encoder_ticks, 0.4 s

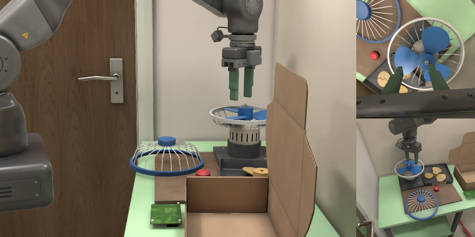R joints -14 51 65 0 64 -104, 665 87 194, 0 0 -100, 88 47 0, 49. Torso joints 466. Camera 104 -1015 416, 33 92 -23, 94 -33 0
1885,2627,2785,2047,2777,867,49,466

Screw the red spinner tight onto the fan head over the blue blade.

1921,2541,2987,2048,2660,680,49,466
